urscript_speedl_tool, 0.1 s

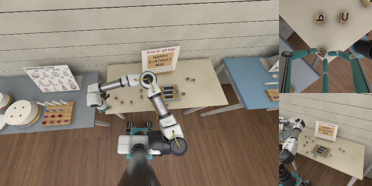R -288 869 192, -2 100 6, 39 6 -92, 33, tips 0 -37 199, 13 8 199, -13 7 200. Base. Camera 921, 0 93 36, 100 0 0

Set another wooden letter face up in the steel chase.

speedl(in_tool([0.000, 0.000, 0.000, 0.00, 0.00, 0.00]), a=5)
rq_move(208)
set_thumb([0.000, 0.000, 0.000])
set_index([0.000, 0.000, 0.000])
set_middle([0.000, 0.000, 0.000])
set_base([0.000, 0.000, 0.00])
